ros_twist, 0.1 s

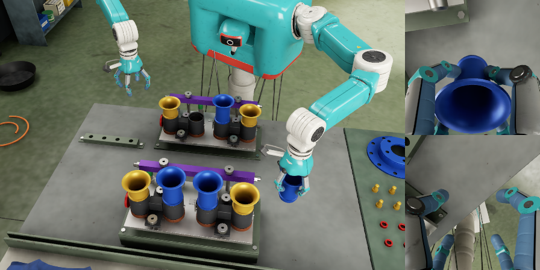R 456 -196 144, 0 0 -100, -88 -48 0, 81, tips 0 -47 123, 47 0 123, 0 47 123, -47 0 123. L 521 477 147, -1 1 -100, -41 -91 -1, 44, tips 0 28 122, 28 0 122, 0 -29 122, -29 0 122. Base. Camera 1160 652 916, -58 -43 -69, -60 80 0

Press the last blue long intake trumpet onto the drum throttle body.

right_twist: {linear: {x: 0.000, y: 0.000, z: 0.000}, angular: {x: 0.00, y: 0.00, z: 0.00}}
right_gripper: {position: 0.081}
right_thumb: {thumb_x: 0.000, thumb_y: 0.000, thumb_z: 0.000}
right_index: {index_x: 0.000, index_y: 0.000, index_z: 0.000}
right_middle: {middle_x: 0.000, middle_y: 0.000, middle_z: 0.000}
right_ring: {ring_x: 0.000, ring_y: 0.000, ring_z: 0.000}
left_twist: {linear: {x: 0.006, y: -0.194, z: 0.141}, angular: {x: 0.00, y: 0.00, z: 0.00}}
left_gripper: {position: 0.029}
left_thumb: {thumb_x: 0.000, thumb_y: 0.000, thumb_z: 0.000}
left_index: {index_x: 0.000, index_y: 0.000, index_z: 0.000}
left_middle: {middle_x: 0.000, middle_y: 0.000, middle_z: 0.000}
left_ring: {ring_x: 0.000, ring_y: 0.000, ring_z: 0.000}
cmd_vel: {linear: {x: 0.000, y: 0.000}, angular: {z: 0.00}}
